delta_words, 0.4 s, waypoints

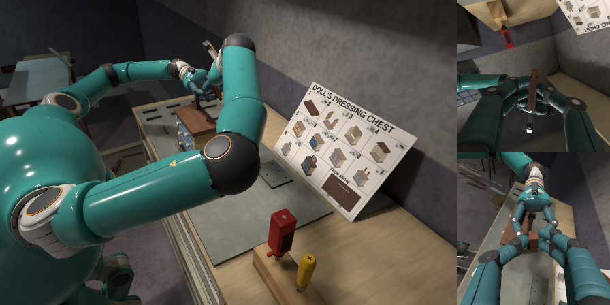R -44 340 794, -27 63 73, 72 -37 59, 12, tips 0 -15 145, 12 15 147, -12 14 147. L -42 375 814, 60 0 -80, 76 -32 57, 8, tips 0 12 145, 12 -13 147, -12 -14 147. Base. Camera 689, 0 60 80, 100 0 0

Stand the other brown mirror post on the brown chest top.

R right 0 close 12t500511496i500491497m500490496 L close 8t500481491i500517492m500516493 B500500500
